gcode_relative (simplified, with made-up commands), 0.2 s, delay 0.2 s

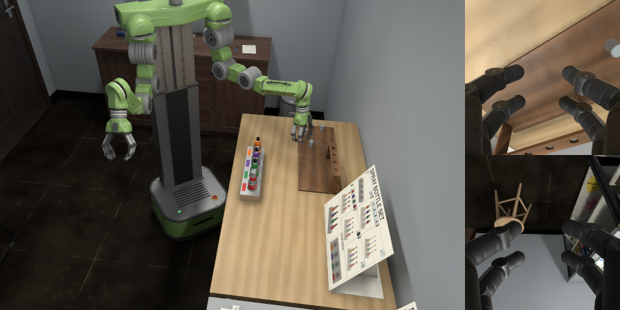R 522 -470 289, 43 -26 -87, 52 85 0, 40, tips 18 -28 146, 18 28 147, -18 28 146, -18 -28 146. L 608 376 131, 16 5 -99, -34 94 -1, 38, tips 19 27 146, 18 -27 146, -18 -27 147, -18 27 147. Base. Camera 1704 -650 1254, -66 38 -65, 49 87 2

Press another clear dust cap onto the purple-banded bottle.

T1 G91 G1 X0.0 Y0.0 Z0.0 A0.0 B0.0 C0.0 S40.4
T2 G91 G1 X-13.0 Y38.6 Z-18.5 A-0.1 B0.6 C4.5 S37.8
